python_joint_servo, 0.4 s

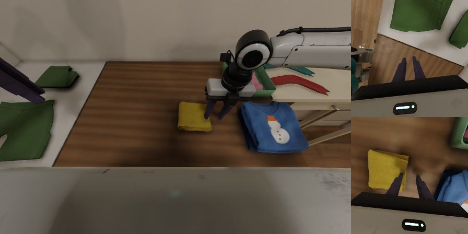R joints 100 44 -103 118 94 -79 73, 390 -153 24, 0 4 -100, -1 -100 -4, 46. L joints 124 79 -99 115 105 -107 -23, 360 386 178, 4 0 -100, 87 49 4, 22. Torso joints 267. Base. Head 0 58. Camera 138 0 421, 53 0 -85, 0 -100 0
right.servo_j([1.739, 0.760, -1.797, 2.053, 1.642, -1.382, 1.278])
right.gripper.move(0.046)
left.servo_j([2.167, 1.386, -1.732, 2.004, 1.827, -1.875, -0.404])
left.gripper.move(0.022)
torso.move(0.267)
base.move(0.000, 0.000, 0.000)
head.move(0.002, 1.018)

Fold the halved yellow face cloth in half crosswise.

right.servo_j([1.765, 0.766, -1.805, 2.056, 1.665, -1.378, 1.270])
left.servo_j([2.164, 1.387, -1.734, 2.006, 1.825, -1.872, -0.404])
torso.move(0.269)
